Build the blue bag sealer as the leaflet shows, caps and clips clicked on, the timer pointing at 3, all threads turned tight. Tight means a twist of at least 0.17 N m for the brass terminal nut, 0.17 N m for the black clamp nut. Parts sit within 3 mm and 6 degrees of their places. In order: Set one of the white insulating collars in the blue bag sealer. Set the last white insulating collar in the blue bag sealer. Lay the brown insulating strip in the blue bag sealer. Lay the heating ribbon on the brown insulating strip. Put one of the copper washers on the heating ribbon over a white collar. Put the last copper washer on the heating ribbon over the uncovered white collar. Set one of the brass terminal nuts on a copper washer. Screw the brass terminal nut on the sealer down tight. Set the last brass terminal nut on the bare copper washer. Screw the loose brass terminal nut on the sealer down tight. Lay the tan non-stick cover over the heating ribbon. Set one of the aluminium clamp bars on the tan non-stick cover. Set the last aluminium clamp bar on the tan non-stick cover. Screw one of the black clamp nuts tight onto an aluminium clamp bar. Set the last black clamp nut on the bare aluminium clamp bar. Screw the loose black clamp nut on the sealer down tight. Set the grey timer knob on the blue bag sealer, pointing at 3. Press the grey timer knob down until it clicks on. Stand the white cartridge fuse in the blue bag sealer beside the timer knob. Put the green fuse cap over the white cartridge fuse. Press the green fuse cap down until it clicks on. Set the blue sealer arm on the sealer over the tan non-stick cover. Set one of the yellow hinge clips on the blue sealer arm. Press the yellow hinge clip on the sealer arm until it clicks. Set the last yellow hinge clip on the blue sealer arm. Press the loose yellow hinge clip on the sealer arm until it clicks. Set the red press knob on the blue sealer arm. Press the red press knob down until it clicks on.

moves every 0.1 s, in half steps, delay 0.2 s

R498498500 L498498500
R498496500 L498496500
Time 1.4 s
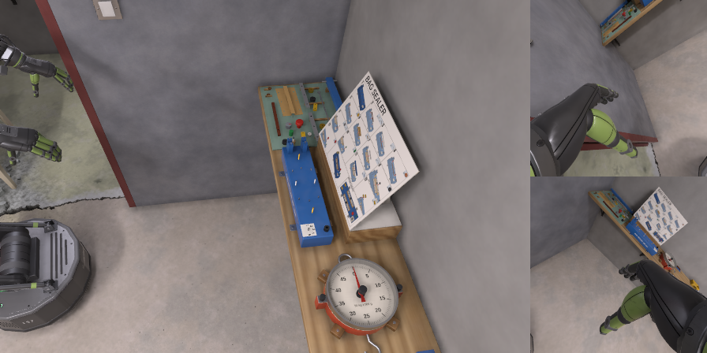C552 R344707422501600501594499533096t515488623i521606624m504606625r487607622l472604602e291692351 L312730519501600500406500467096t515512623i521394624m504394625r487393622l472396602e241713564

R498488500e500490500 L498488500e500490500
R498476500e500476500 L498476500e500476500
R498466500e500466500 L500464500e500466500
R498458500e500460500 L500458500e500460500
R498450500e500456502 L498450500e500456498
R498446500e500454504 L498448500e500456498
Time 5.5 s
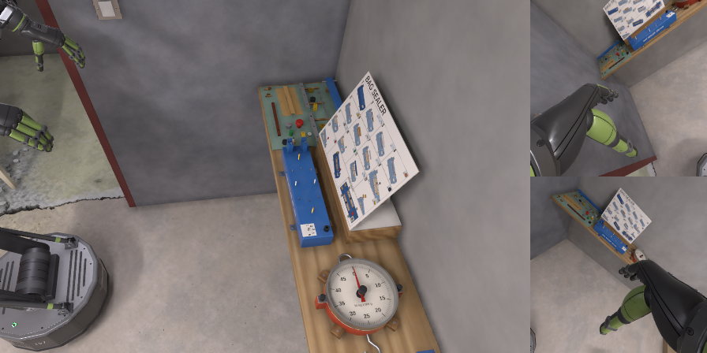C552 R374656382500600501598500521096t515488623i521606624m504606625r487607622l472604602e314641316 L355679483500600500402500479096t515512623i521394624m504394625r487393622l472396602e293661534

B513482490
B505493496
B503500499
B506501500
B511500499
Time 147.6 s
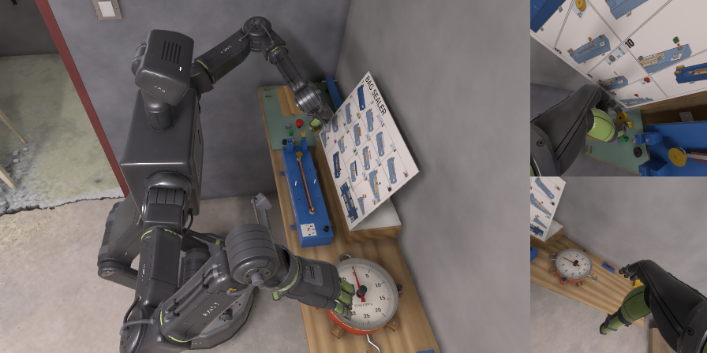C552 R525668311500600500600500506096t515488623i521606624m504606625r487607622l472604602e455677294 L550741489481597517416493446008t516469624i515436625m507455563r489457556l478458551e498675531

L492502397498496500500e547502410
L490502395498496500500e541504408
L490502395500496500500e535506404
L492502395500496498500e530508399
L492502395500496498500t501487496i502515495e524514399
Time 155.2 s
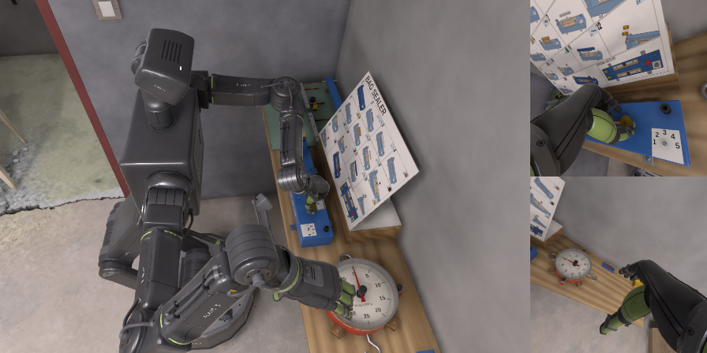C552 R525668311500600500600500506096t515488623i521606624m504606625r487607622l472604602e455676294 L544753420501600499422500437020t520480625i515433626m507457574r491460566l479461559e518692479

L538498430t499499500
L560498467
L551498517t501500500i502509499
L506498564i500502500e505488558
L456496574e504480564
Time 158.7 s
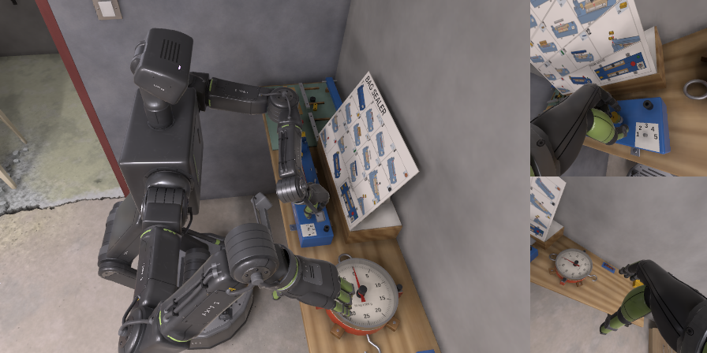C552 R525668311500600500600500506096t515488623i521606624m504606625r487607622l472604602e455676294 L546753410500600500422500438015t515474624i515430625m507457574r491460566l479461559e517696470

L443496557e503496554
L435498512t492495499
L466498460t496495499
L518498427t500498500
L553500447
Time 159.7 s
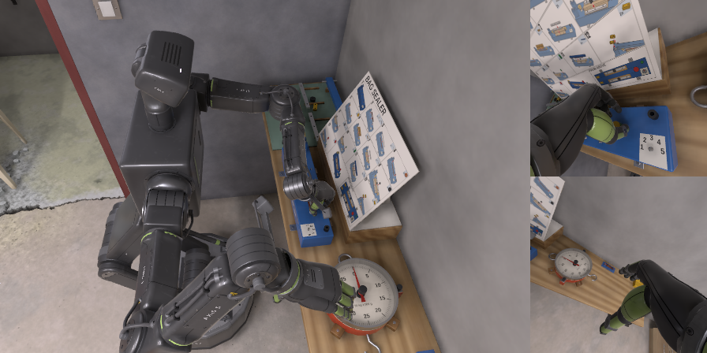C552 R525668310500600500600500506096t515488623i521606624m504606625r487607622l472604602e455676294 L547753417501600499421500438018t524478625i515433625m507457574r491460566l479461559e518695478

L464500462t494494499
L518494427t499499500
L553502449
L561500491i502510499
L530500544
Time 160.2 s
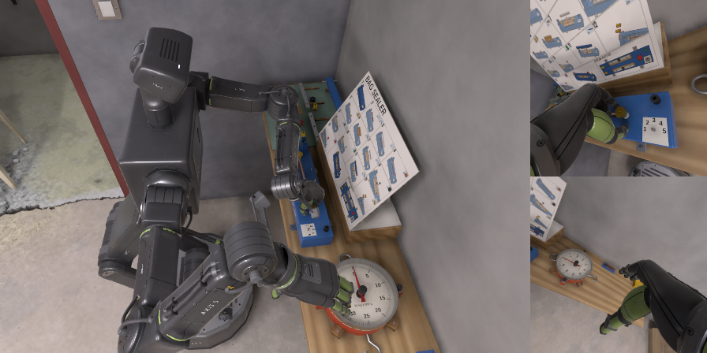C552 R525667312501600500600499506096t515488623i521606624m504606625r487607622l472604602e455676294 L543753412501600500422501437018t515474624i513424626m507457574r491460566l479461559e518696473

L478498575i500501500e506492570
L443496557
L433498512t491496499
L466496462t494494499
L518500429t499498500
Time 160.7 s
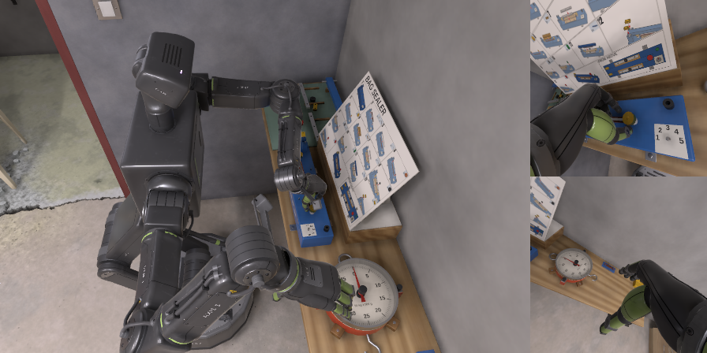C552 R525667312501600500600499506096t515488623i521606624m504606625r487607622l472604602e455676295 L540753420501600499422500438015t516475625i515432626m507457574r491460566l479461559e518696480

L553500447
L563498487t501500500i502509499
L532498542i501506499e504488538
L480496575i500502500e506474568
L457496554i499500500e504472544
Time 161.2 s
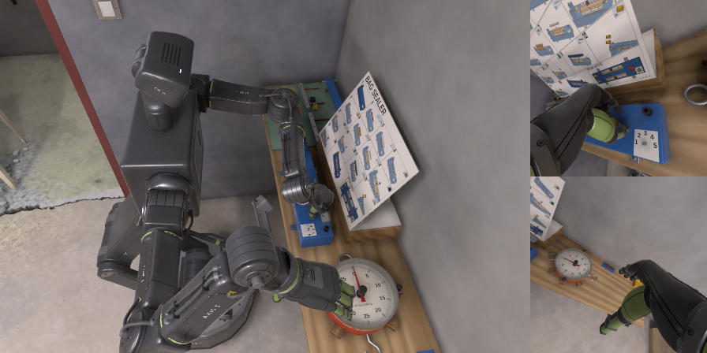C552 R525668310500600501600500506096t515488623i521606624m504606625r487607622l472604602e455677295 L549754412500600500422500438014t515473625i515432626m507457574r491460566l479461559e518697471

Re500506498 L470502502t491497499i500499500e499506490
L492498471t490492499e498522468
Lt496495499e497520474
L500500492t499499500
L500498500t501500500
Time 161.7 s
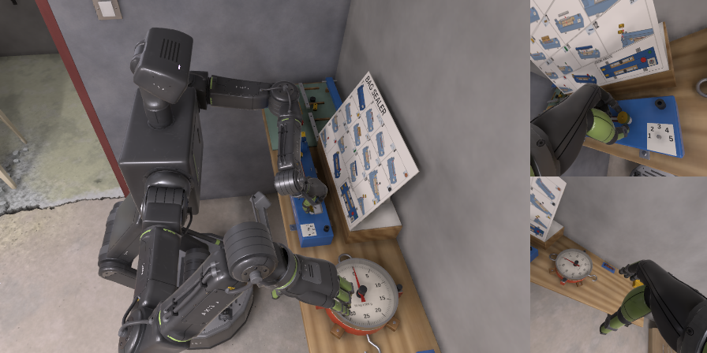C552 R525668311500600500600500506096t515488623i521606624m504606625r487607622l472604602e455676294 L544753415500600500422500438014t514473624i515432625m507457574r491460566l479461559e518696476

hold
Lt501501500
hold
L498498504
L498496504500498500500
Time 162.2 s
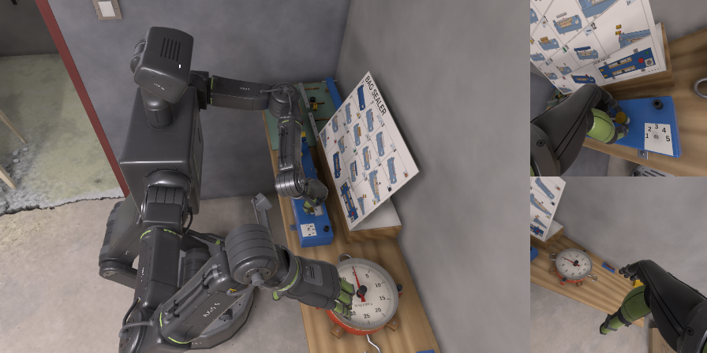C552 R525668311500600500600500506096t515488623i521606624m504606625r487607622l472604602e455676294 L544754415500600500422500438014t515474624i515432625m507457574r491460566l479461559e518696475

L498496504
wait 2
Lt500495500i500505500
hold
Lt500495500i500505500
Lt500499500i500502500
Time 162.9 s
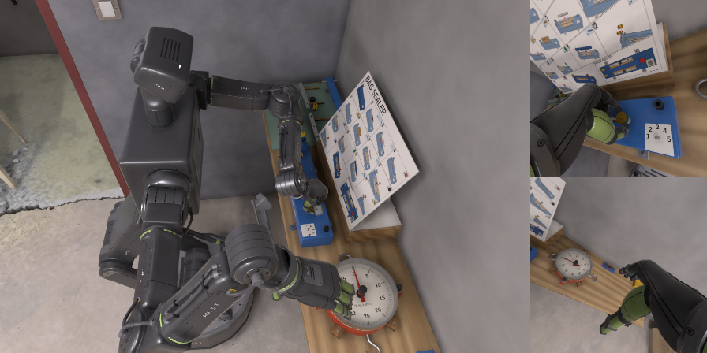C552 R525668311500600500600500506096t515488623i521606624m504606625r487607622l472604602e455676294 L544753415500600500422500437013t515473624i515433626m507457574r491460566l479461559e518696476

Lt501486496i502515495m499500498r499500499l500500499
Lt503472489i505529488m500500497r500500497l501500498
Lt505463482i507537480m500500497l501500497
Li507536481m500500497r500500497
Lt505463482i507536481m500500497r500500497l501500497
Lm500500497
Lm500500497r500500497l500499498
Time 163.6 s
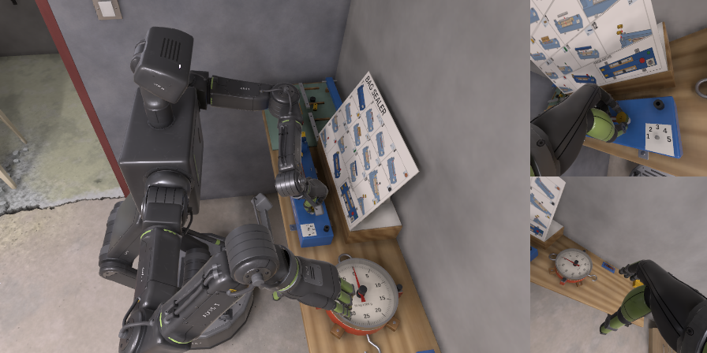C552 R525668311500600500600500506096t515488623i521606624m504606625r487607622l472604602e455676294 L544753416500600500422500437006t514468624i516437625m506456571r490460562l479461556e518696476

Lt506464482m500500497r500500497l500500498
hold
L498498502498508500500m500500497r500499498l500499498
L498498504498524500500
L498498504500536500500
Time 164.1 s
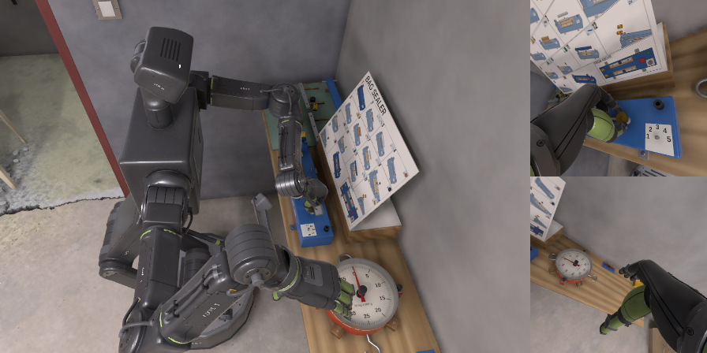C552 R525668311500600500600500506096t515488623i521606624m504606625r487607622l472604602e455676294 L544753415500600500422500438006t514468624i516437625m507456566r491460558l479461553e518696476

L498498502500538500500m500499498r499499499l500499499
L498498502500538500500
L500498502500540500500t501464483r499499499l500499499
L500498502500540500500e498488532
L500498500498538500500t497464483r500499499
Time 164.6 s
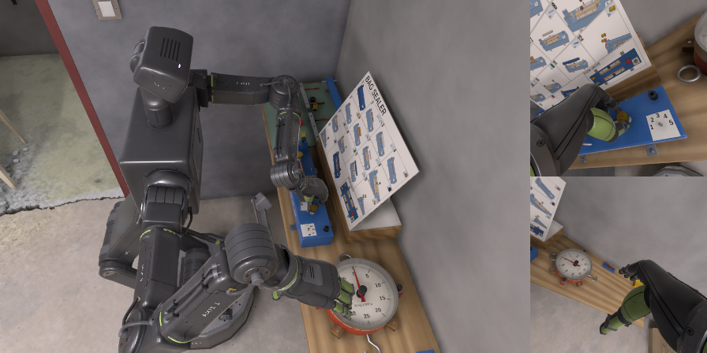C552 R525668311500600500600500506096t515488623i521606624m504606625r487607622l472604602e455676294 L544753416500600500404500470006t521468624i515437625m507455563r490458557l478459551e518694485

L500498500498538500500
L500498500500540500500
L500498500500540500500t495465483i508537480
L498498500498540500500e496490534
L498498500498540500500t494465483r500499500
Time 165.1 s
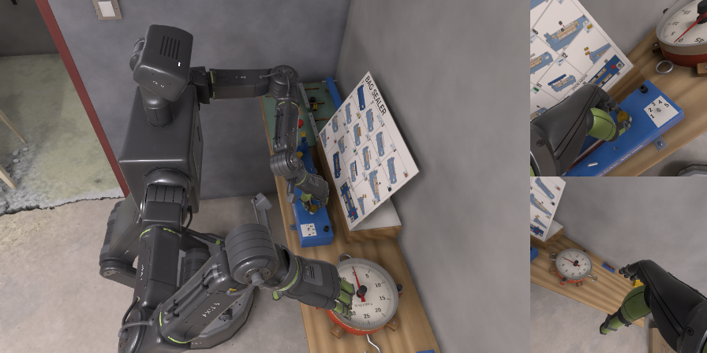C552 R525668311500600500600500506096t515488623i521606624m504606625r487607622l472604602e455676294 L544753416500600500400500503006t522468624i515437625m507455563r490458556l478458551e517692492

L498498502500540500500
L500498502500540500500t493465483
L498500500498540500500
L498500502498540500500
L498500502500540500500t491465483
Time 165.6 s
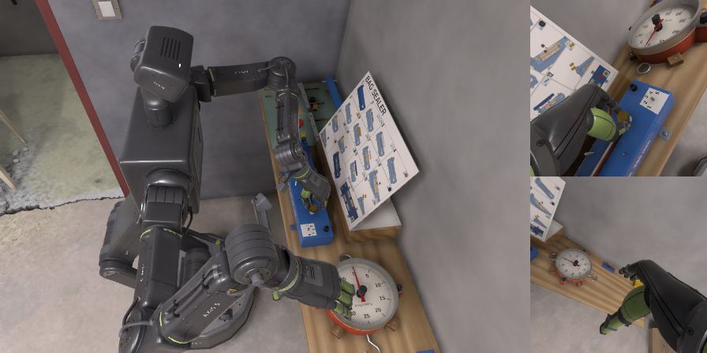C552 R525668311500600500600500506096t515488623i521606624m504606625r487607622l472604602e455676294 L544753416501600500408501538006t522468624i515437625m507455563r490457556l478458551e516690501

L500498500500530500500e495490514
L498498502500516500500
hold
Lt489465483i507538479
hold
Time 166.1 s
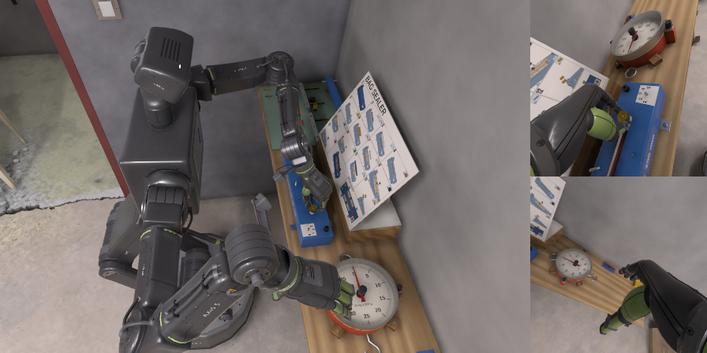C552 R525668311500600500600500506096t515488623i521606624m504606625r487607622l472604602e455677294 L545753416501600500420501560006t522468624i515437625m507455563r490457556l478458551e514689506

hold
L498500502
Lt488465483
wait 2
Lt495482494i504521492
Lt501500500i500501500
L496500502t500502500i500498500
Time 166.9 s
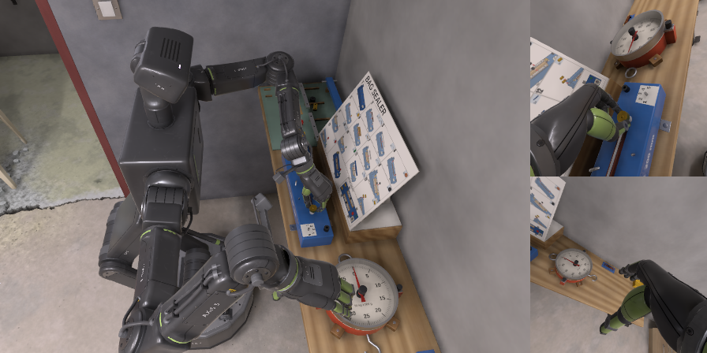C552 R525668311500600500600500506096t515488623i521606624m504606625r487607622l472604602e455676294 L545753416501600500420501559006t522468624i515437625m507455563r490457556l478458551e514689506

Lt499504500i500496500
Lt496507500i500494500m500500502r500501502l500501501
Lt494507500i500494500m500503504r500500504l501503503
Lt495504500i500497500m500500506r500501505l500502505
Lt496501500i500501500m500500506r500501503
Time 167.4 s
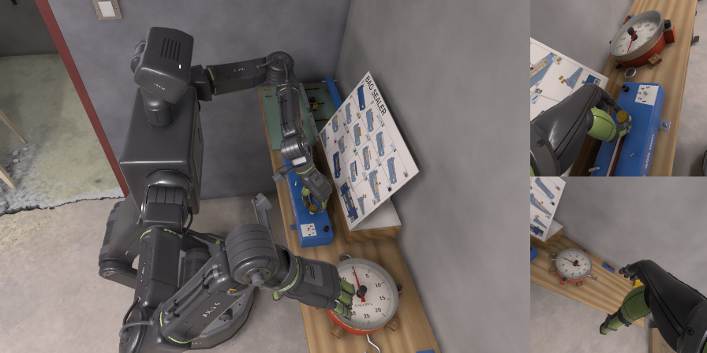C552 R525668311500600500600500506096t515488623i521606624m504606625r487607622l472604602e455676294 L544754416501600500420501560015t521474624i515431625m507456564r490457557l478459551e514689506

L500498502i500502500m500500506r500503504l500500502
Lm500500502r500502503l501500502
Lt499500500m500500502r500502503
Lm499500502r500500502
Lr500500502l500500502
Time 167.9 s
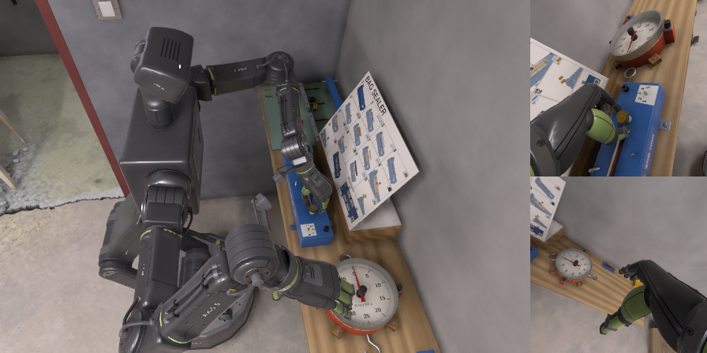C552 R525668311500600500600500506096t515488623i521606624m504606625r487607622l472604602e455676294 L545754416501600500420501560017t516476624i515430626m507457572r490460563l478461556e514689506

L498490502m500500502
L498478502l500500502
L500464508500498500500
L499454518
L496458542502494498500
L494474574506488496500
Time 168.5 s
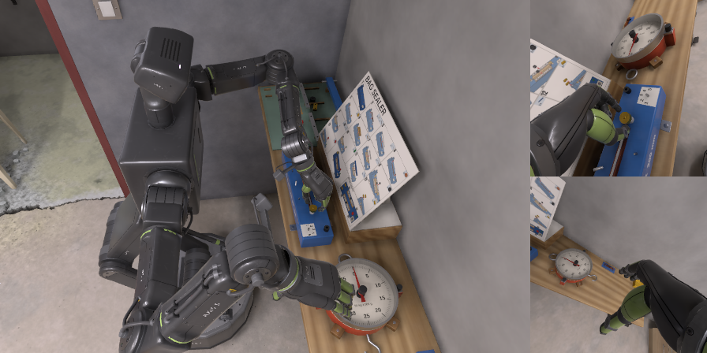C552 R525668311500600500600500506096t515488623i521606624m504606625r487607622l472604602e455676294 L545750417501600500420501560017t515476624i515430626m507457574r490460566l479461559e514687507

L493488598508484496500
L492492606508484494500
L494492610508484494500e452486569
L494492610508484496500e446486569
L492490608510482497500e444490567
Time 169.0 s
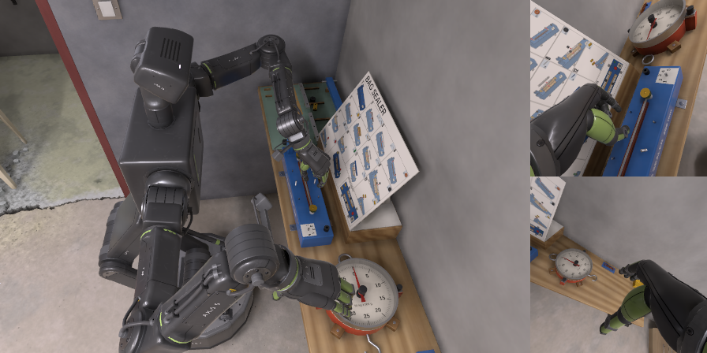C552 R525668311500600500600500506096t515488623i521606624m504606625r487607622l472604602e455676294 L544743437504600505414501551017t515476624i515431626m507457574r490460566l479461559e506683522

L492488608510482497500e443494561
L492494610510484497500e437500561
L492498610510484497500e435502555
L492502610510482497500
L490506608510482499500
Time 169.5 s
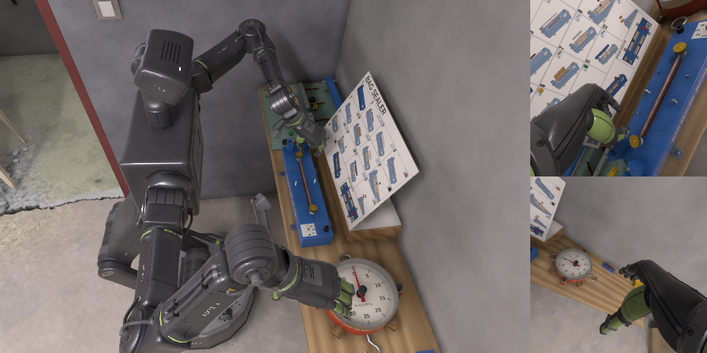C552 R525668311500600500600500506096t515488623i521606624m504606625r487607622l472604602e455677294 L543741467507599514407501536017t515476624i515431626m507457574r490460566l479461559e490681541

L488512608510484499500
L486516607510484499500
L484520605512482499500
L484524603512482499500
L484528605510484499500
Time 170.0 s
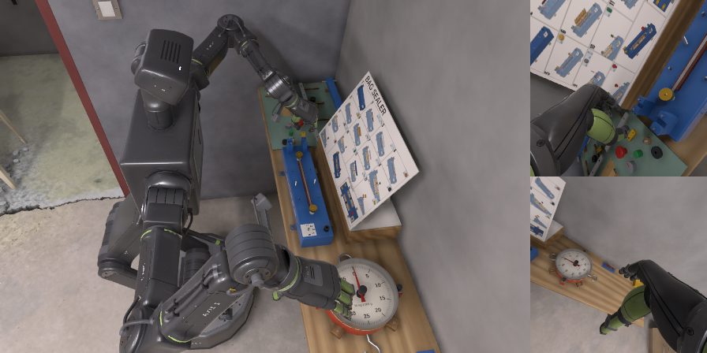C552 R525668311500600500600500506096t515488623i521606624m504606625r487607622l472604602e455677294 L540744497506597524402501521017t515476624i515431626m507457574r490460566l479461559e470686554

L484530603510484499500
L486528603510482499500
L486528603510482499500
L484528605512484501500
L484528603512484501500
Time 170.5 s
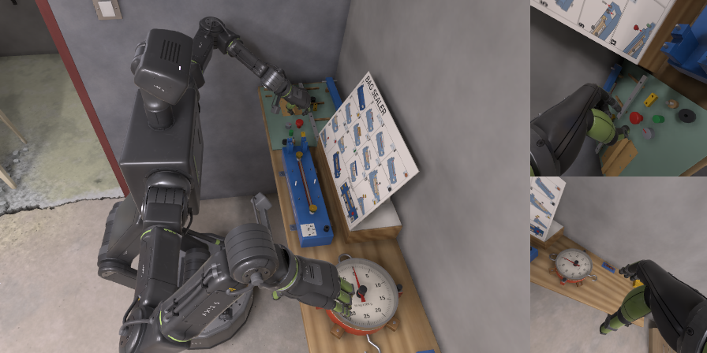C552 R525668311500600500600500506096t515488623i521606624m504606625r487607622l472604602e455677294 L536752529502594535400501503017t515476624i515431626m507457574r490460566l479461559e450692560

L486528603510482501500
L486528601510482501500
L487526591510486501500
L490522572508490500500
L493520546504492500500
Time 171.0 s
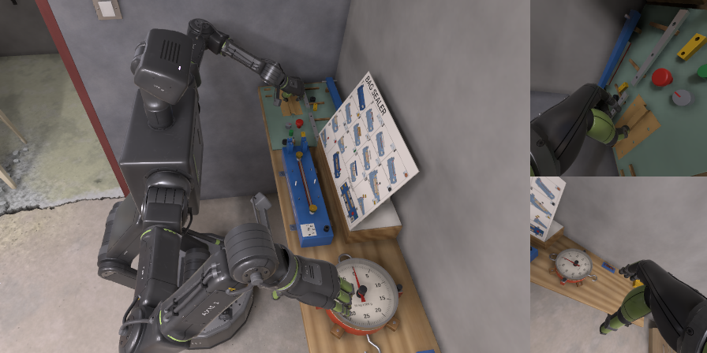C552 R525667311501600500600499506096t515488623i521606624m504606625r487607622l472604602e455677294 L533760555495590543401500488017t515476624i515431626m507457574r490460566l479461559e443694560

L497524518502496500500
L500520504
hold
L500500498
hold
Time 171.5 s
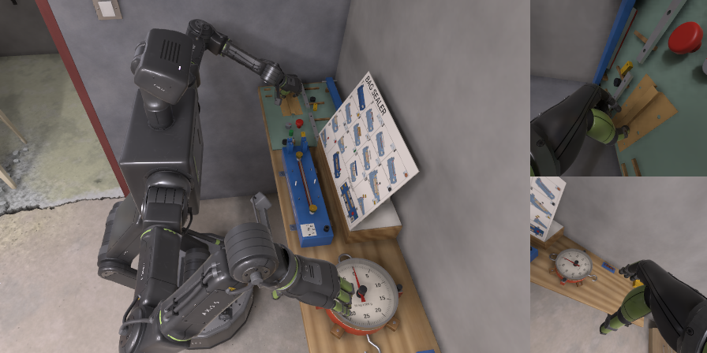C552 R525667311500600500600499506096t515488623i521606624m504606625r487607622l472604602e455677294 L531766566492589546402500482017t515476624i515431626m507457574r490460566l479461559e443695560

hold
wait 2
L502498498
hold
L500498498
hold
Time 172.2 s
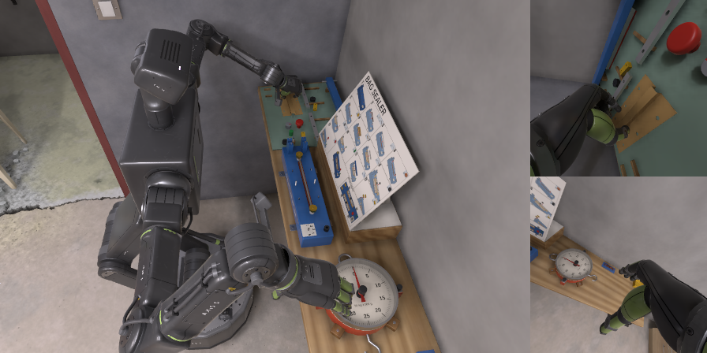C552 R525667311500600500600500506096t515488623i521606624m504606625r487607622l472604602e455677294 L532766565492589546402500482017t515476624i515431626m507457574r490460566l479461559e444695560

hold
L498506502i500501500
L496516502500502498500t500493499i501508498m500500499l500500499
L496518502t500498500i500502500m500499500l501500500
L498514502t500491498i501509498m500500499r500499499l500500499
Lt500502501i500497501m500500501r500499500l500500501
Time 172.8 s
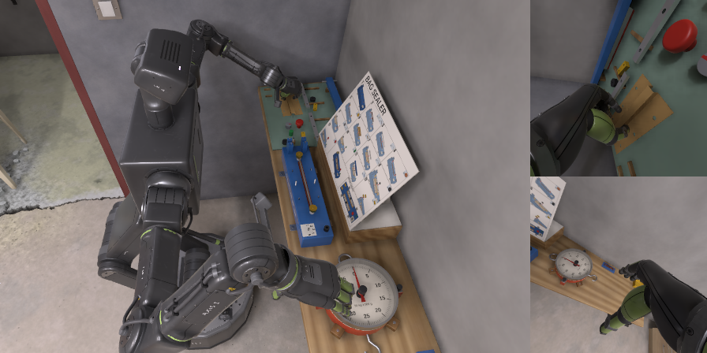C552 R525667311500600500600500506096t515488623i521606624m504606625r487607622l472604602e455677294 L532769565493589546401501483011t515472624i516435625m507457573r490460566l479461559e444695560

hold
Li499495501r500500501
Li499497500
Lt500502500
hold
L498500502i500501500
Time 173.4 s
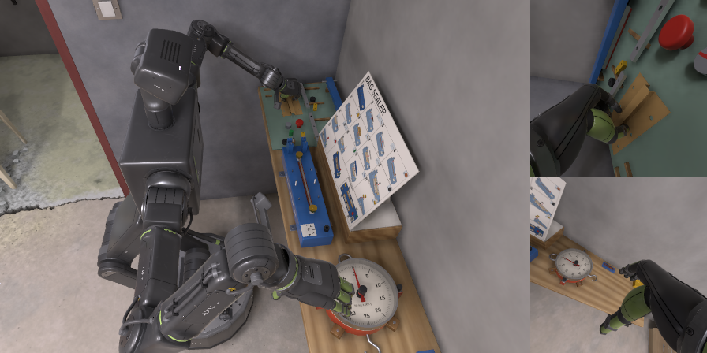C552 R525667311500600500600500506096t515488623i521606624m504606625r487607622l472604602e455677294 L532770565493589546401501483014t515474625i515432625m507457574r490460566l479461560e444695560

Li500501500
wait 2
Lt500495500i500504500
hold
Li500504500
Lt500495500i500504500
Lt501496500i501504500
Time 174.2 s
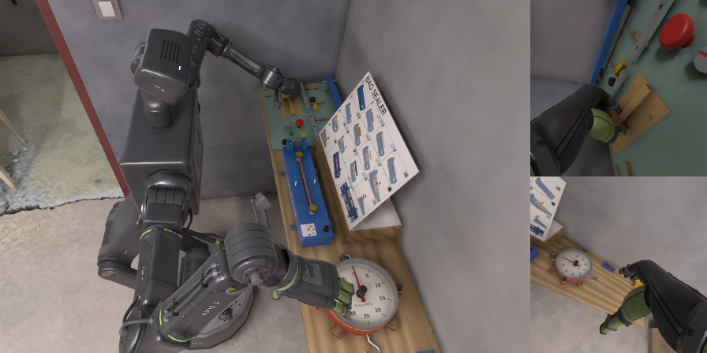C552 R525667311500600500600499506096t515488623i521606624m504606625r487607622l472604602e455677294 L531770566493589546401501483009t514471624i515436625m507457574r490460566l479461560e444695560

Lt501495500i501505500
Lt501500500i501505500
Lt500499500i500501500
Lt501494498i501505498m500500499r500500499l500500499
Lt501489497i501508497m500500497r500500497l501500497
Lt501487496i501511496
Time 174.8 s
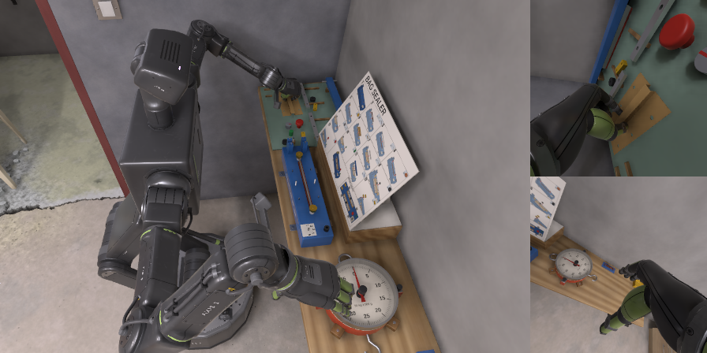C552 R525668311500600500600499506096t515488623i521606624m504606625r487607622l472604602e455677294 L532770566493589546401501483005t515469625i516439626m507457574r490460566l479461560e444695560

Lt501490497i501509497m500500497r500500497
Lt501494498i501506498m500500497r500500497l501500497
Lt501495499i501504499m500500497
Lm500500497r500500497l500500498
Lm500500497r499499498l500499499
Lt501493498i501506498
L498494502t500494498m500499498l500499499
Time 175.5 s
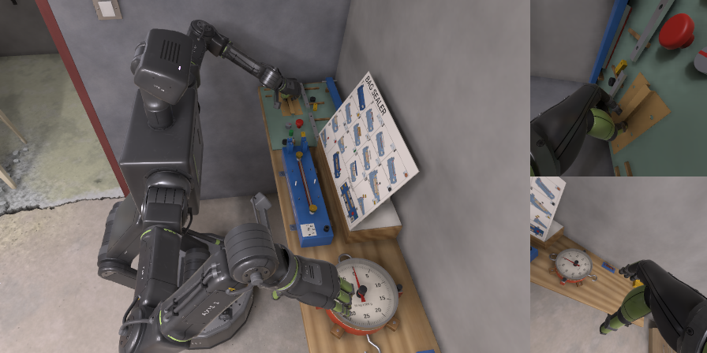C552 R525667311500600500600499506096t515488623i521606624m504606625r487607622l472604602e455677294 L532770566493589546401501483004t515467624i516440625m507456568r490460560l479461554e444695560

L498484500i500505499r500499499
L500464498t500495499
L500442492m500500501r500499500
L502436470
L505444438
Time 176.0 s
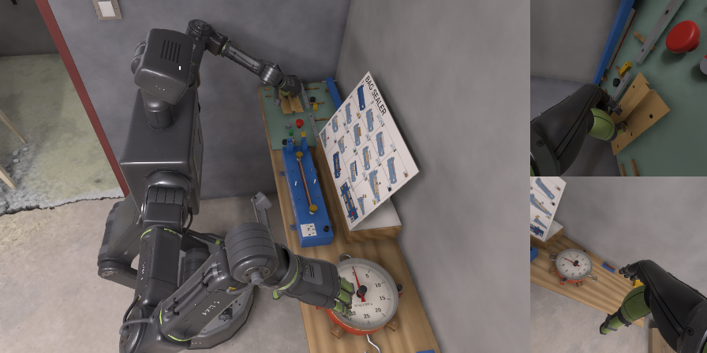C552 R525667311500600500600500506096t515488623i521606624m504606625r487607622l472604602e455677294 L531765565493589546401501483004t515467624i515439626m507455566r490459559l479460554e442695560

L509456412t501494498i501506498
L509460400t501493498i501507498m499500499
L508462396t501492498i501508498m500500498r500500499l500499499
Re500500500 L508462396t501491497i502509497m500500497r500499498e569486490
L508462396t501490497i502510497l500499498e579484484
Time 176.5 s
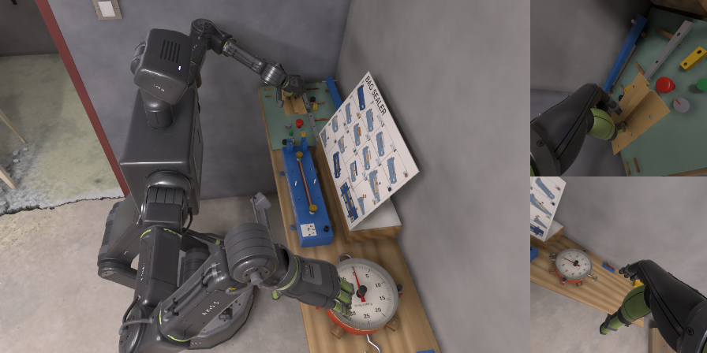C552 R525668311500600500600500506096t515488623i521606624m504606625r487607622l472604602e455677294 L533751542493589546401501483004t515467624i515440626m506456566r490458559l479459553e450694560

L508462396t501488497i502511496m500500498r500499498e585480477
L508464394
L508462396t501490497i501510497l500500499
L508462396t501488496i501511496r500500499
L508464396e593472443
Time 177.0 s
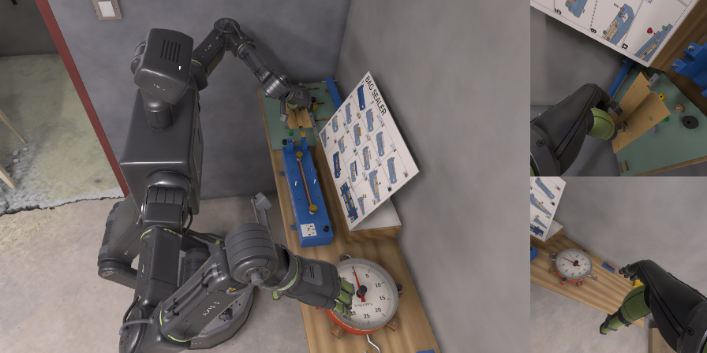C552 R525668311500600500600500506096t515488623i521606624m504606625r487607622l472604602e455677294 L535742516493589546401501483004t515467624i516440625m507455563r490457557l478458551e469689555

L508468394500502500500m500499499
L508476392t501490497i502510497e588466421
L506488392t501494498i501506498e581450410
L506498392t501495499i501505499m500501502r500500501l501500501e572438398
L506508392t501493498i501506498e562440387
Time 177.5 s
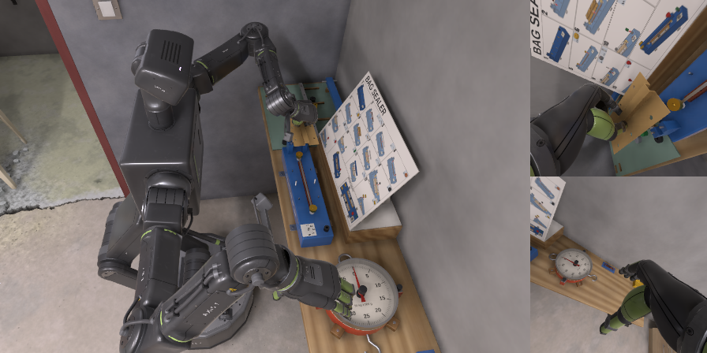C552 R525668311500600500600500506096t515488623i521606624m504606625r487607622l472604602e455677295 L537734487494589546401501484004t515467624i516440625m507455562r490457556l478458551e494682537

L506518392t501492498i501508498e551444379
L506524396t501491497i501509497m499500500e543466380
L506528398498502500500t501490497i501510497m500499499r500500499e538502392
L505530408t501489497i502511497l500500499e531522408
L504526428t500492498i501508498e520522423
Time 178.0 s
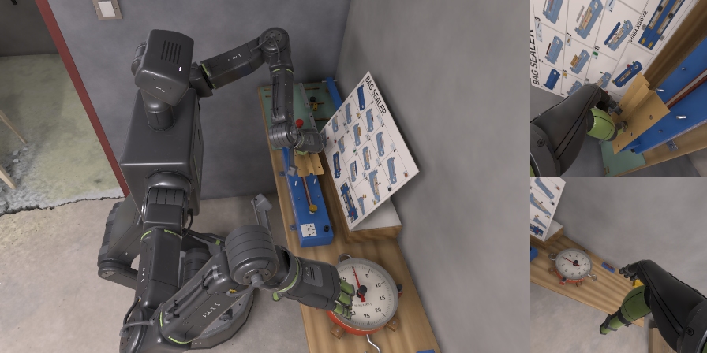C552 R525668311500600500600500506096t515488623i521606624m504606625r487607622l472604602e455677294 L539739457493588546401501484004t515467624i516440625m506456564r490457557l479458552e510668506

L501522454i501509497
L497524482t500495499i500506498
L496520500i501505498m500501502r500500501l501500502
L498510504r500501502l501501502
Lm500501503
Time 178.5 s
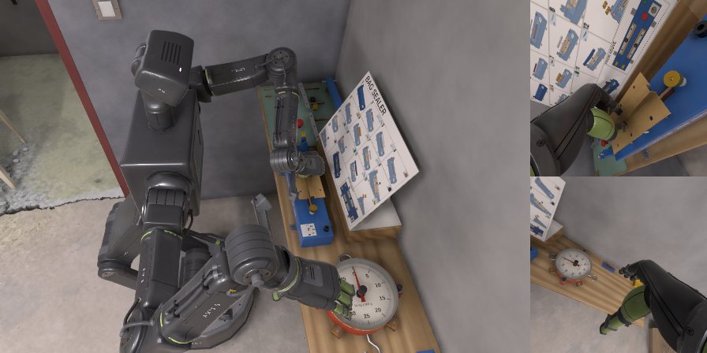C552 R525668311500600500600500506096t515488623i521606624m504606625r487607622l472604602e455677295 L540746443493589546401500484005t514467624i516440625m507455563r490457556l478458551e516674488

hold
hold
hold
hold
L496496504t501495499r499500501l500500501
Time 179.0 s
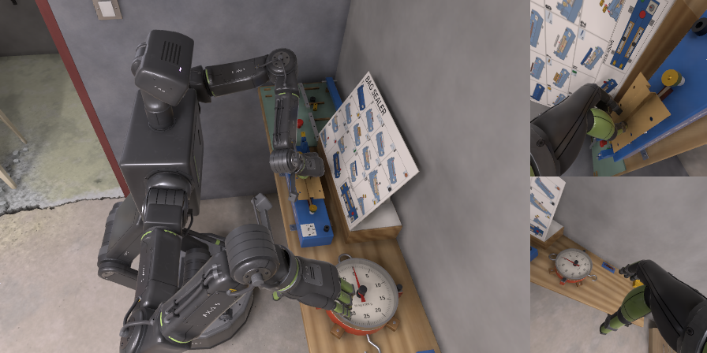C552 R525668311500600500600500506096t515488623i521606624m504606625r487607622l472604602e455677295 L540747443493589546401500485004t514467624i516439625m507456566r490458558l479459553e516675488

hold
hold
hold
L498502500502498500500
L498506500504496500500
L498510500504496500500
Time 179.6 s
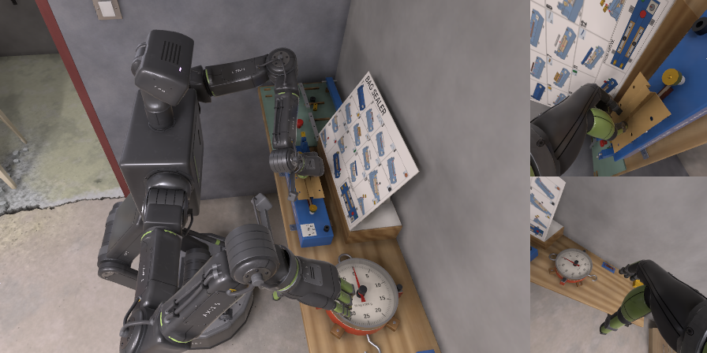C552 R525668311500600500600500506096t515488623i521606624m504606625r487607622l472604602e455677295 L540747443493589546401500485004t515467625i516439625m507456566r490458559l478459554e516674489

L500510502
L498506502
hold
hold
hold
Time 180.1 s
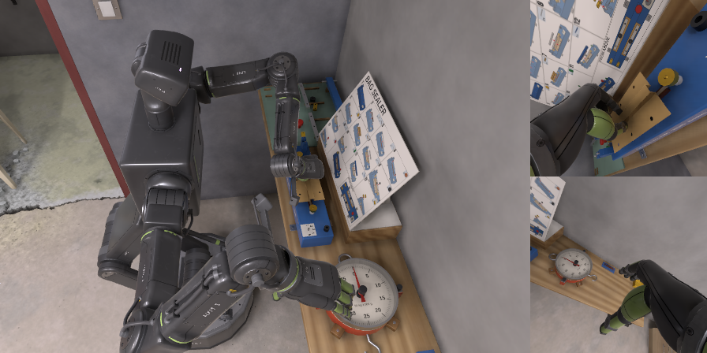C552 R525668311500600500600500506096t515488623i521606624m504606625r487607622l472604602e455677295 L540750443492588548402500482004t515467625i516439625m507456566r490458559l478459554e516676486

L498500502
L498504502
L498508502
L498510502
L498514502
L498516502
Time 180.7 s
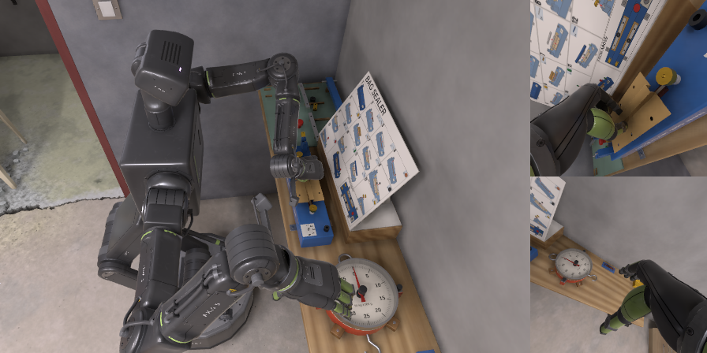C552 R525668311500600500600500506096t515488623i521606624m504606625r487607622l472604602e455677295 L540751443492588548402501482004t515467625i516439625m507456566r490458559l478459554e517678486

L498514502
L498512502
L498510502
L498508502
hold
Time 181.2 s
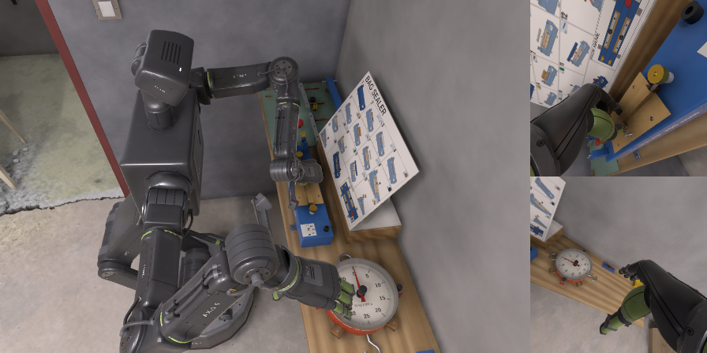C552 R525668311500600500600500506096t515488623i521606624m504606625r487607622l472604602e455677295 L540756443492588548402500482004t515467625i516439625m507456566r490458559l478459554e517680485

hold
hold
Lt500497499i500502499
Lt500499500i500501500
Lt500502500i500498500
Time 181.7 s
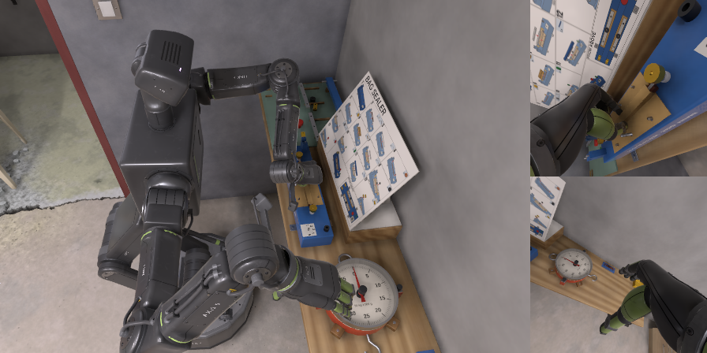C552 R525668311500600500600500506096t515488623i521606624m504606625r487607622l472604602e455677295 L540757443492588548402500482004t515467625i516439625m507456566r490458559l478459554e517681485

Lt500503500i500497500
hold
Lt500503500i500499500m500500501r500500501l500500501
Lt500502500m500500502r500500502l500501502
Lt500501500i499500500l501502503
Lm499500502r500500502l501501503
